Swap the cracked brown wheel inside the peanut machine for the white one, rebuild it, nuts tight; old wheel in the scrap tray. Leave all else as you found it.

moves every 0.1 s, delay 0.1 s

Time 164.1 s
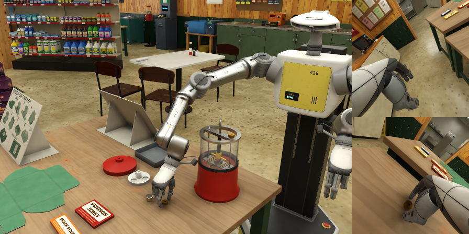C522 R484689500500600500436500423022t514524634i517578636m507547579r489544571e522591590 L624644455500600500549500587056t513485634i526413635m507413635r489457572e725609472

R501461501
R504455502500502500500e496465503 Le498502500
R507450503500508500500e500455497
R511450503501513499500e505452494
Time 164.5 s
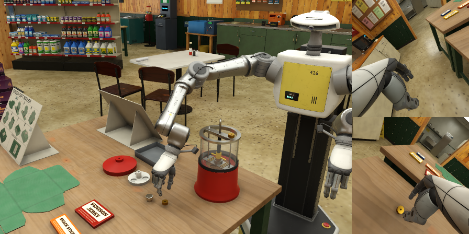C522 R485672500499600499433499426022t514524634i517578636m507547580r489544571e521575592 L624644455500600500549500587056t513485634i526413635m507413635r489457572e725609472

R514453503501516499500
R515457504501518500500
R515459505501520500500
R516459505501520500500
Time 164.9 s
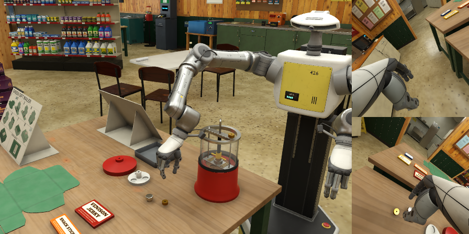C522 R490656501500600499419499441022t514524634i517578636m507547580r489544571e523560590 L624644455500600500549500587056t513485634i526413635m507413635r489457572e725609472

R515459505501519500500
R516459504501519500500
R515460505501519500500
R516460505501519500500
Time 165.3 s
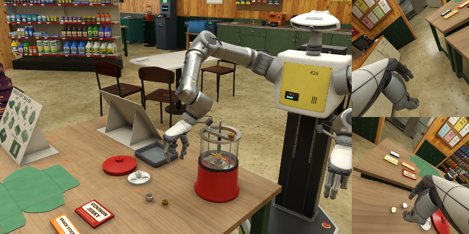C522 R497638503499600499405499469022t514524634i517578636m507547580r489544571e529544588 L624644455500600500549500587056t513485634i526413635m507413635r489457572e724609472

R515460505501519500500
R516459504501520499500
R515459504501520499500
R516460504501520500500e518482489
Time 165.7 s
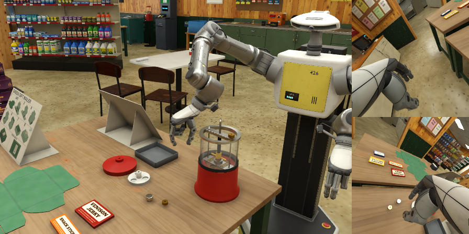C522 R503621505500600500400500496022t514524634i517578636m507547580r489544571e535534586 L624644455500600500549500587056t513485634i526413635m507413635r489457572e724609472

R517462505501519500500e518483488
R520466505501519500500e517487488
R523472506501519499500e516490488
R527478508501519499500
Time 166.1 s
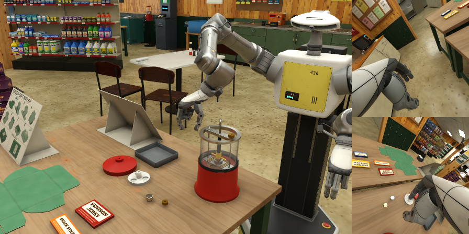C522 R511608507500600500403500523022t514524634i517578636m507547580r489544571e541527583 L624644455500600500549500587056t513485634i526413635m507413635r489457572e724609472

R531484509500519500500
R536490510500520500500
R539495510501520499500
R541498511501519499500
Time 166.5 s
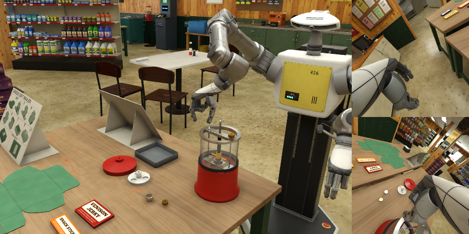C522 R522603510499600499411500545022t514524634i517578636m507547580r489544571e546524581 L624644455500600500549500587056t513485634i526413635m507413635r489457572e724609472

R542500511501519499500
R541500512501519499500
R541500512501519499500
R538500511500518499500e513500488
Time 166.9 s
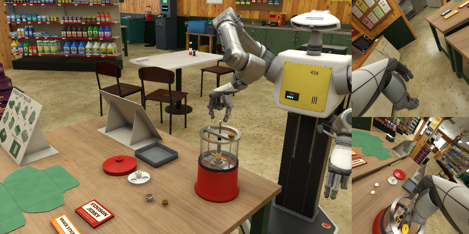C522 R541603514499600500428500570022t514524634i517578636m507547580r489544571e552522576 L624644455500600500549500587056t513485634i526413635m507413635r489457572e724609472

R531500509500515499500e511500490
R522500506501510499500e506503492
R511500504501505499500
hold
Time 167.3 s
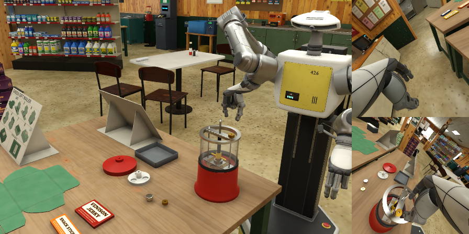C522 R550603516499600500440499580022t514524634i517578636m507547580r489544571e555521574 L624644455500600500549500587056t513485634i526413635m507413635r489457572e724609472

hold
hold
hold
R500499501499522500500
R500499501499544500500
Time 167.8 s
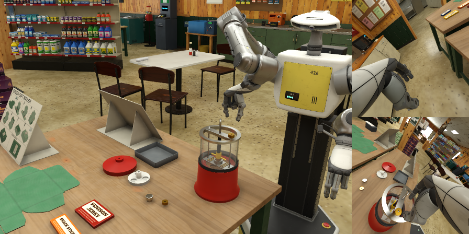C522 R551603516500600500442500581022t514524634i517578636m507547580r489544571e554522573 L624644455500600500549500587056t513485634i526413635m507413635r489457572e724609472

R499501501500555500500e491526488
R499501502500556499500
R500500503499556499500
R500499503499556500500e479516509
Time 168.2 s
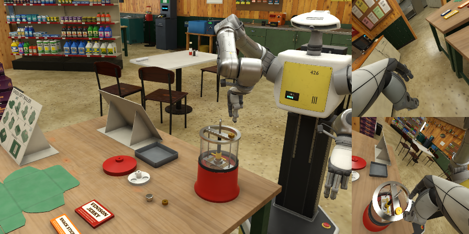C522 R551603516500600500514500599022t514524634i517578636m507547580r489544571e549531572 L624644455500600500549500587056t513485634i526413635m507413635r489457572e724609472

R499499503500556500500
R499499502500556499500e471511525
R499499502499557499500
R499499503499557499500e466506542
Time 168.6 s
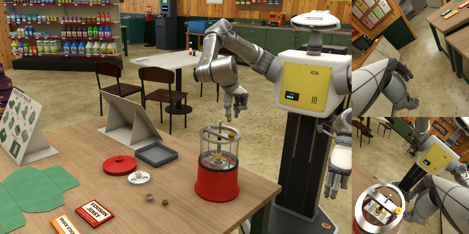C522 R551603516499600500574501567022t514524634i517578636m507547580r489544571e542533578 L624644455500600500549500587056t513485634i526413635m507413635r489457572e725609472

R500499503499556499500
R500500502498552499500
R501507502498534499500
R501517502498514499500
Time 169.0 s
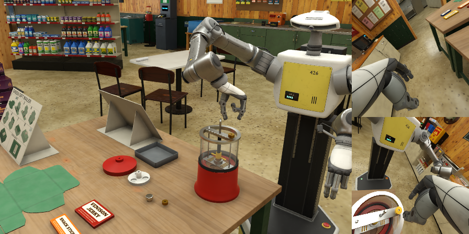C522 R550604516499600501599501489022t514524634i517578636m507547580r489544571e530532598 L624644455500600500549500587056t513485634i526413635m507413635r489457572e725609472

R501526501499503499500
R501529501
R501528502
R501524502
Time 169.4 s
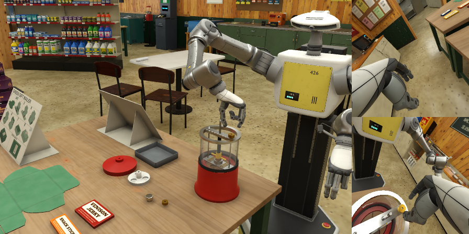C522 R551615516500600501599500484022t514524634i517578636m507547580r489544571e527537598 L624644455500600500549500587056t513485634i526413635m507413635r489457572e724609472

R501518502
R501513502
hold
hold
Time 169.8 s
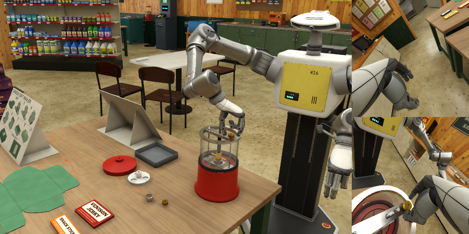C522 R551622517500600500599500484022t514524634i517578636m507547580r489544571e526540597 L624644455500600500549500587056t513485634i526413635m507413635r489457572e724609472

hold
R500500502t500501500i499497499
Rt501505500i500494499
Rt501508500
R501499501t501506500i500496500
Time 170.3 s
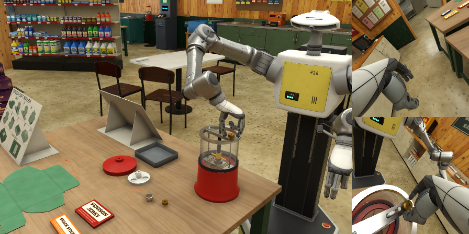C522 R551622517500600500599500484018t515527634i517574635m507547580r489544571e526540597 L624644455500600500549500587056t513485634i526413635m507413635r489457572e724609472

Ri500497500
Rt500499500i500497500
Rt500499500i500496500
hold
Rt500502500i499500500
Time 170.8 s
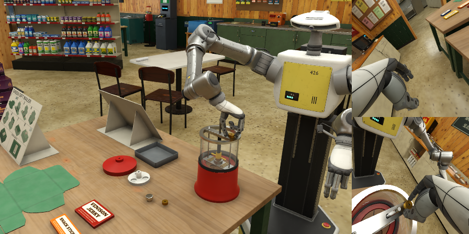C522 R551622517500600500599500484013t515530634i517569635m507547580r489544571e526540597 L624644455500600500549500587056t513485634i526413635m507413635r489457572e724609472

Rt501509498i501494498m500500499r500500499
Rt501515496i501488496m500500496r500500497
Rt501518495i502485495
R500499501500496500500t501517495m500500497r500500497
R500499501500478500500t501517495m500500497r500500497e508507478
R500499501500458500500t501516495m500500497r500500497
